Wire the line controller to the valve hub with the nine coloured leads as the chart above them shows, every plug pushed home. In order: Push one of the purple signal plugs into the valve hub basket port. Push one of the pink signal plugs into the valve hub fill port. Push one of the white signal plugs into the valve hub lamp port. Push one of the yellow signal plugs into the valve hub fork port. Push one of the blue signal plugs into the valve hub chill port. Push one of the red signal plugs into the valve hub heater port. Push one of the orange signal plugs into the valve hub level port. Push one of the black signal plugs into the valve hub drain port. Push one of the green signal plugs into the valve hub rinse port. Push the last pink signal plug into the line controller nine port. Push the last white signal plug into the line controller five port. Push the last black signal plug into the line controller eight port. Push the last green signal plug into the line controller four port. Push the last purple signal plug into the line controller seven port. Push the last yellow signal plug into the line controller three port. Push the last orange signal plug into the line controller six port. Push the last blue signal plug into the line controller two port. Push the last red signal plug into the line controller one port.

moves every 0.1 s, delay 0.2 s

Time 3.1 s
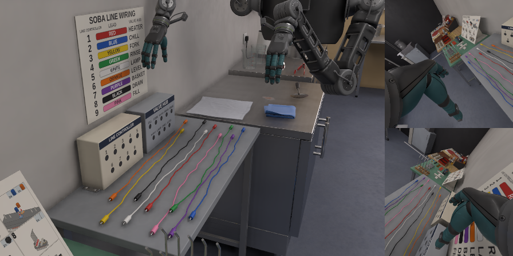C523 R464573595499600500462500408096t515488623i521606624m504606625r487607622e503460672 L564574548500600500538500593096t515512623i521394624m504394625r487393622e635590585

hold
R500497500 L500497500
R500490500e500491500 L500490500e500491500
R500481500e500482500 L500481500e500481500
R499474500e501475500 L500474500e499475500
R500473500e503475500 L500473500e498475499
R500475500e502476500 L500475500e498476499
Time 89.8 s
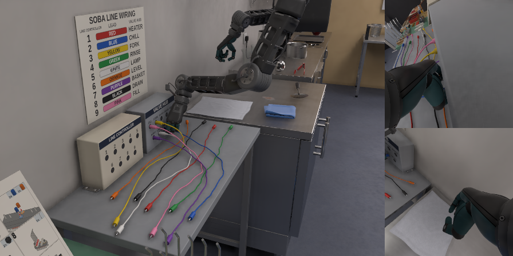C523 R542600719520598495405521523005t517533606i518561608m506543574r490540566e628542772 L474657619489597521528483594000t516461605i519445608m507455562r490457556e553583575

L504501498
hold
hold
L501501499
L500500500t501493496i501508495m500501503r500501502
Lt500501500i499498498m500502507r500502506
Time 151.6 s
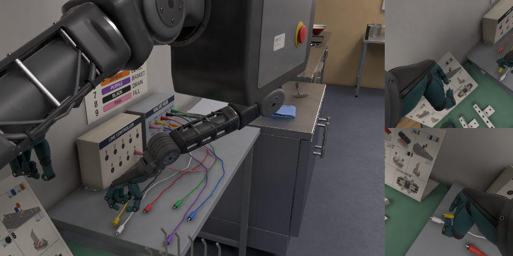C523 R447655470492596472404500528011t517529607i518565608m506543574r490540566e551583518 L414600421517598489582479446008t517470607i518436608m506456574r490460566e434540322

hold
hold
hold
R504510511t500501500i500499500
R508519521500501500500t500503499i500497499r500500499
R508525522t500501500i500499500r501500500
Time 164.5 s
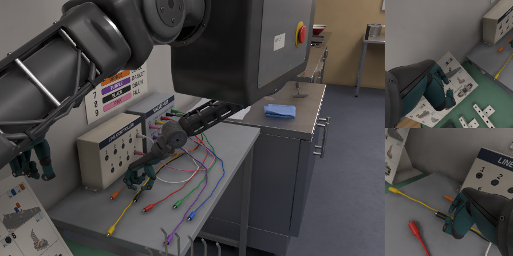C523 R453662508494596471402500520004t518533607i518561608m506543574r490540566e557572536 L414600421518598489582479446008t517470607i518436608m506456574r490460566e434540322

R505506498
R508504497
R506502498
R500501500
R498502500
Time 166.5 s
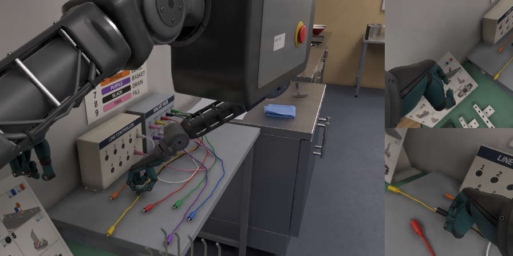C523 R454662508493596472403500522000t517538606i520553607m506543568r490541560e559573534 L414600421518598489582479446008t517470607i518436608m506456574r490460566e434540322

Rt502513493m500501498
R500498501499503500500m500501498r500501499
R501493502499507499500
R502489506499513498500e513505490
R503488512499520497500e517508483
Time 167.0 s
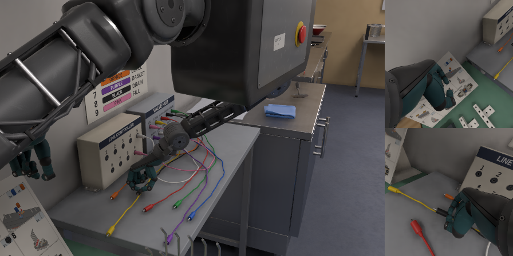C523 R454661508493596472403500522000t517538606i520553607m506544564r490542557e559573534 L414600421518598489582479446008t517470607i518436608m506456574r490460566e434540322

R505489517499525496500e518510476
R506491518499527496500e516511473
R505494520499528496500e511511473
R505496521499528496500
R505497521499528496500
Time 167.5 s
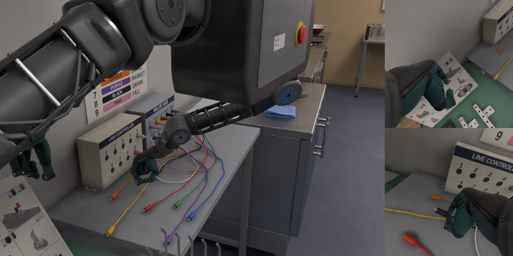C523 R456656514488595472417506555000t517538606i520553608m506544563r490542556e567577525 L414600421518598489582479446008t517470607i518436608m506456574r490460566e434540322

R505497521499527496500
R504498521499527496500
R503499521499527496500
R503500520499528496500e486509481
R503500521499528496500
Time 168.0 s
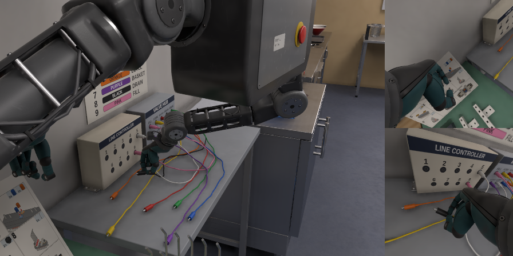C523 R458654525482596477452512587000t517538606i520553608m506544563r490542556e568582512 L414600421518598489582479446008t517470607i518436608m506456574r490460566e434540322

R502500522499527496500
R500500521498527496500
R499501520498527496500
R498502520499527495500e469505493
R496502519499526495500e469501506
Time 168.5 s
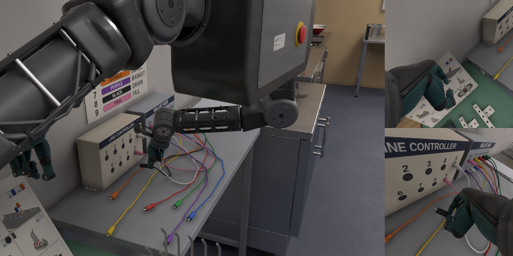C523 R460654534479596483494516599000t517538606i520553608m506544563r490542556e559587503 L414600421518598489582479446008t517470607i518436608m506456574r490460566e434540322

R493502518499524496500e470498516
R492502515499520497500e473497516
R492503510499515498500e476497511
R491502506499509498500e481496509
R489501505500504499500e484496510
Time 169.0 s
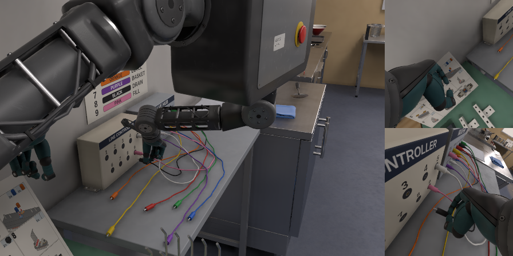C523 R457655545479597491542517589000t517538606i520553608m506544563r490542556e544587505 L414600421517598489582479446008t517470607i518436608m506456574r490460566e434540322

R491500505e489497509
R495500502e495498505
R499500500
hold
hold
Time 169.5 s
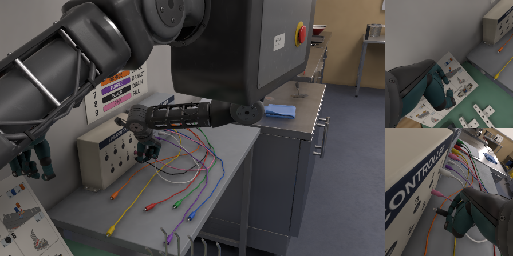C523 R453656547480598492550517585000t517538606i520553608m506544563r490542556e537586509 L414600421518598489582479446008t517470607i518436608m506456574r490460566e434540322

R494501501499500499500
R489503503e486497507
R487502504e486495510
R491501505e490495510
R493500503e492496506
R493500502
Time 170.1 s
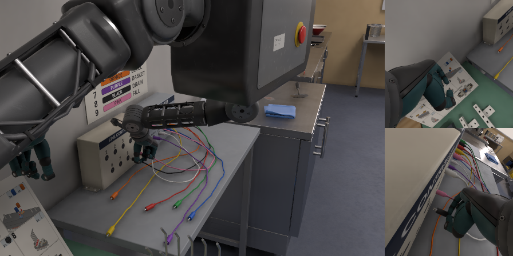C523 R450656548481598491550517585000t517538606i520553608m506544563r490542556e534584512 L414600421517598489582479446008t517470607i518436608m506456574r490460566e434540322

R492497503
R491495503
R491495503
hold
hold
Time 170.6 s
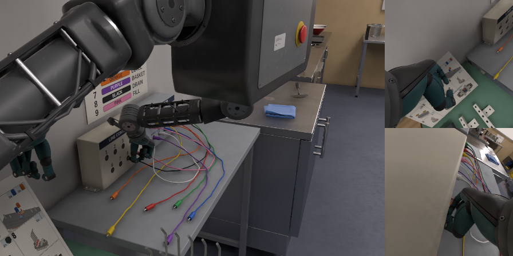C523 R447656550482598491550517585000t516538606i520553608m506544563r490542556e530583513 L415600421518598489582479446008t517470607i518436608m506456574r490460566e434540322

hold
R492495503
R489493504
R488493504i502488493m500501499r500501499
R488494503
R488495503
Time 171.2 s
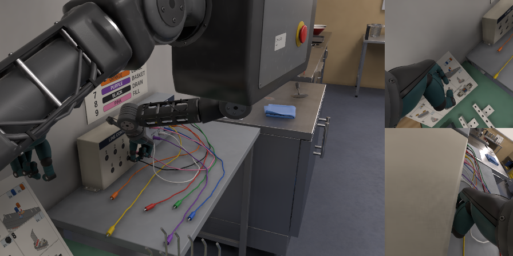C523 R446656550482598491550517585000t515538606i520553608m506544563r490542556e529583513 L415600421518598489582479446008t517470607i518436608m506456574r490460566e434540322

R490497502
R489497503
R489497503
R492497502
R496498501
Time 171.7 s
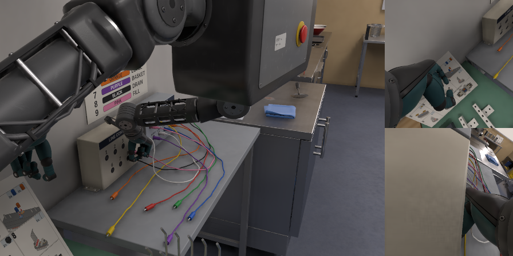C523 R445655550482598491550517585000t515538606i519553608m506545562r490543555e527582513 L415600421518598489582479446008t517470607i518436608m506456574r490460566e434540322

R501500500
R505501499
R505501499
R504501499500500499500
hold
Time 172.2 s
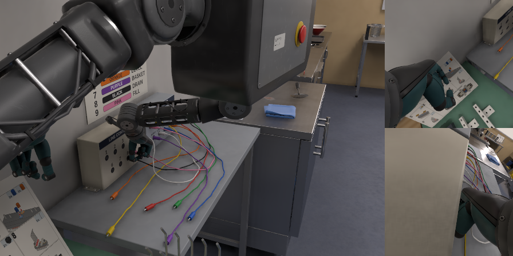C523 R446655550480598491550518585000t516538607i519553608m506545562r490543555e529583513 L414600421518598489582479446008t517470607i518436608m506456574r490460566e434540322

hold
R502501500t502512493i502490493m500499501r500500501
R501501500t502504497i501498497m500501504r500498505
R501500500t501496499i499507499m500497508r500497509
Rt500492501i498510500m500499507r500499507
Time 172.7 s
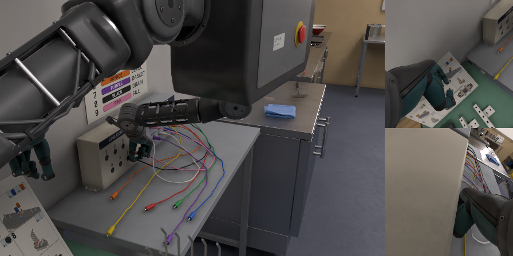C523 R446656550481598491550517585000t517538607i519553608m506545562r490543555e529583513 L414600421517598489582479446008t517470607i518436608m506456574r490460566e434540322

Rt500492502i498511501m500500506r500499506
R501499500t500495501i499506501m500500502
R502493500t500499499i500501500m500500502
R504487498500499500500m500500503
R510482494500497501500
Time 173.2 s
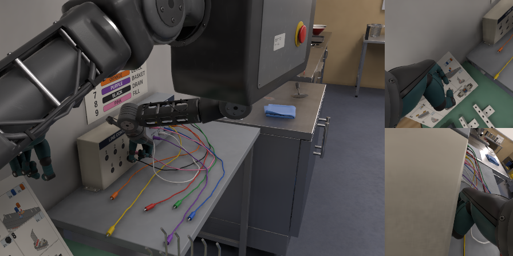C523 R446655550481598491550517585010t518530608i518564608m507544572r490540566e529583513 L414600421518598489582479446008t517470607i518436608m506456574r490460566e434540322

R517481487500494501500
R527482478501487502500e545503505
R531483471502480503500t500502500
R535486465503473504500t500503499i500497499m500500499r500500499
R534490462503468505500t500502500i500497500m499500500r500501500
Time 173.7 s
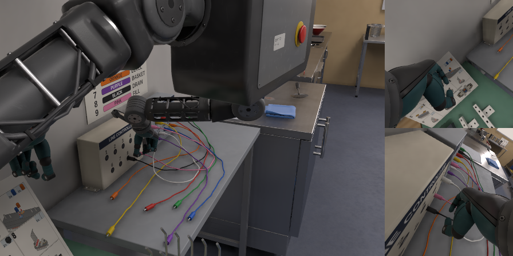C523 R453647545480598490542517589009t518530606i518564608m507544574r490540566e541584514 L414600421518598489582479446008t517470607i518436608m506456574r490460566e434540322

R533494460502466505500t500504498i500496498m500500499r500500499
R533497460502466505500t500501501i500499501m500500501r500500501e555475520
R532500459502466506500t500502499i500497499m500500499r500500499e548471522
R532503459502466506500t500498501i500501501m500500501r500500501e542469522
R531508459502466506500t500499500e534470519
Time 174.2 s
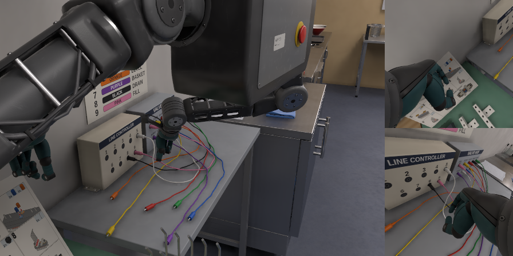C523 R469642526480597484489513598003t518534605i518560607m506544574r490540566e572578520 L414600421518598489582479446008t517470607i518436608m506456574r490460566e434540322

R530513461503466505500t500499501m500500501
R526519466503466505500
R520524473502467506500
R512525483501471505500
R506522492501477504500
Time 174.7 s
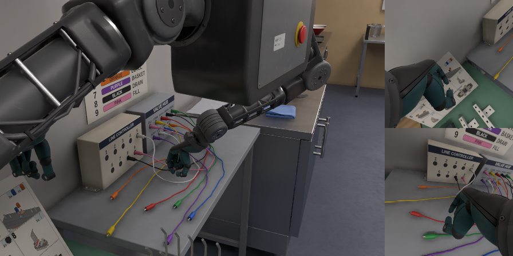C523 R483646507482596479439506579004t518533606i518561608m506544574r490540566e588564529 L414600421518598489582479446008t517470607i518436608m506456574r490460566e434540322

R501514498501487502500
hold
hold
hold
hold
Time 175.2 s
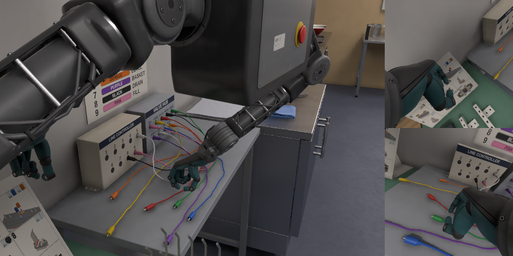C523 R488656501486596475413500549004t518533606i518561608m506544574r490540566e587562532 L414600421518598489582479446008t517470607i518436608m506456574r490460566e434540322

hold
R498511497
R497522494500499500500
R497525493
R499520497e494510492
R500514500
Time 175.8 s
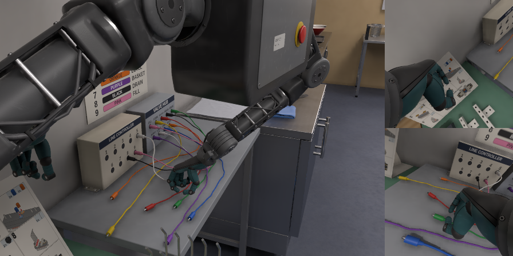C523 R487660500486596474413500549004t518533606i518561608m506544574r490540566e586565529 L414600421518598489582479446008t517470607i518436608m506456574r490460566e434540322

R500509500t500505500i500495500
R500505500
R500503500i501495500
Rt500498500i500499500
R500501500t500501498i500497498m500500499r500500499
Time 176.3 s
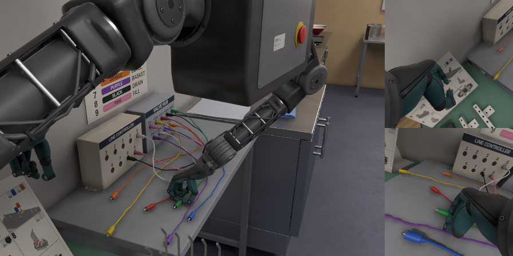C523 R487667499486596474413500549000t518536607i518558608m506544574r490540566e584568526 L414600421518598489582479446008t517470607i518436608m506456574r490460566e434540322

Rt501505496i501493496m500500497r500500497
R501499500t501510494i502490494
R500496500m500500497r500500497
R500492500t501508496i502492496m500500497r500500497
R500487500t501506498i501494498m500500497r500500497
